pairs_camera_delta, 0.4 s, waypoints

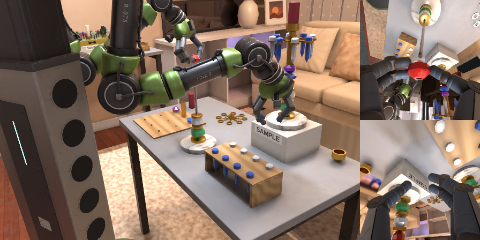R 275 -7 895, 10 73 67, -99 2 13, 31, tips 0 -24 146, 12 24 147, -12 24 147. L 53 -202 1032, 34 94 8, 63 -29 72, 28, tips 0 23 129, 12 -22 130, -12 -23 130. Base. Camera 538, -7 -92 -39

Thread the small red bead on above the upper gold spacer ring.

R: position x=+0 y=+0 z=+0 grip=+1 thumb thumb_x=+0 thumb_y=+0 thumb_z=+0 index index_x=+0 index_y=+0 index_z=+0 middle middle_x=+0 middle_y=+0 middle_z=+0 | L: position x=+0 y=+0 z=+2 rotation rx=-0.9 ry=-3.2 rz=-9.8 grip=-15 thumb thumb_x=+0 thumb_y=-8 thumb_z=-4 index index_x=+0 index_y=+6 index_z=-3 middle middle_x=+0 middle_y=+7 middle_z=-2 | base forward=+0 left=+0 turn_left=+0.0
